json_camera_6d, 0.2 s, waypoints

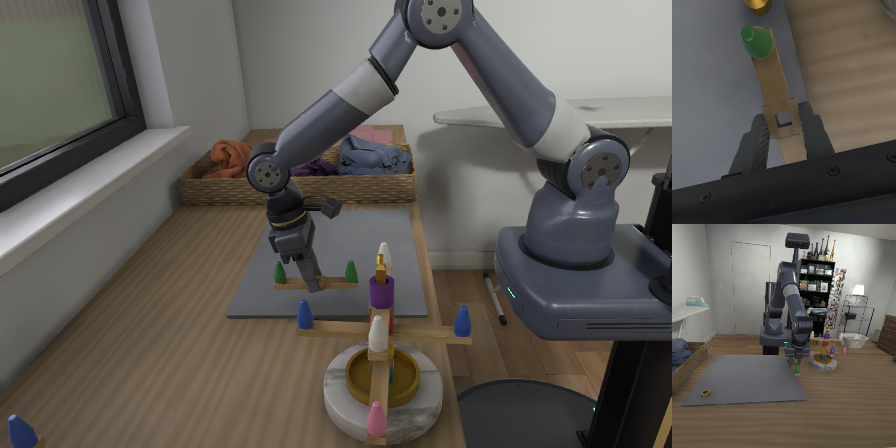R -40 100 834, 31 86 41, -5 44 -90, 31. Camera 524, -5 -90 -44
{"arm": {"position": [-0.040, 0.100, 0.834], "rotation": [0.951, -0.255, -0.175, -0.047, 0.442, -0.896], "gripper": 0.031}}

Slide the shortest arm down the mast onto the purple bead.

{"arm": {"position": [-0.041, 0.065, 0.811], "rotation": [0.950, -0.257, -0.176, -0.047, 0.442, -0.896], "gripper": 0.020}}
